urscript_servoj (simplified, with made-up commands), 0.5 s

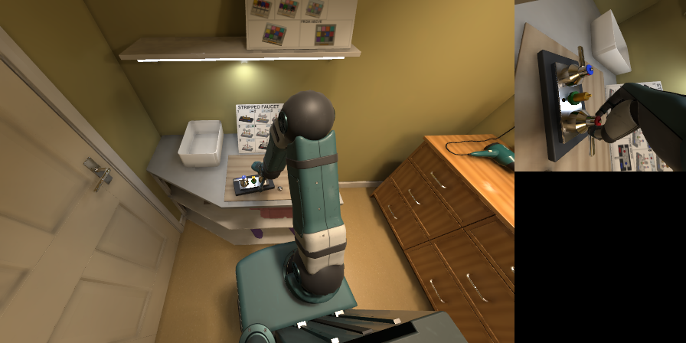R joints -3 31 131 -25 -38, 545 14 109, 22 -36 -91, 85 53 -1, 9, tips 15 30 124, 15 64 126, 6 43 74. Torso joints 655. Base. Head -12 52. Camera 14 157 821, 61 -13 -78, -21 -98 0
servoj([-0.0468, 0.5401, 2.2879, -0.4408, -0.6624])
rq_move(232)
set_thumb([0.015, 0.030, 0.124])
set_index([0.015, 0.064, 0.126])
set_middle([0.006, 0.043, 0.074])
set_torso([0.655])
set_base([0.000, 0.000, 0.0000])
set_head([-0.2110, 0.9003])

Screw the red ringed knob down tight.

servoj([-0.0141, 0.5332, 2.2379, -0.3073, -0.2918])
rq_move(255)
set_thumb([0.017, 0.043, 0.121])
set_index([0.017, 0.050, 0.121])
set_middle([0.006, 0.043, 0.071])
